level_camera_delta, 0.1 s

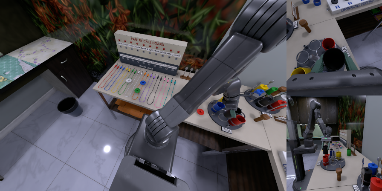R 577 558 258, 51 77 -38, -60 0 -80, 51. Base. Camera 699, 0 82 57, 100 0 0

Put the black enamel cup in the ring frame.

R500531500500500500488 B500500500
